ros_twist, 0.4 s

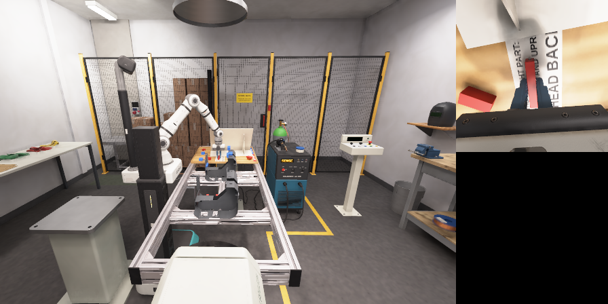R 371 -409 72, 1 0 -100, -2 -100 0, 14. Base. Camera -1298 -544 638, 95 3 -30, 3 -100 0

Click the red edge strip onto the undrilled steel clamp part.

twist: {linear: {x: -0.002, y: 0.001, z: 0.016}, angular: {x: 0.00, y: 0.00, z: 0.00}}
gripper: {position: 0.000}
cmd_vel: {linear: {x: 0.000, y: 0.000}, angular: {z: 0.000}}
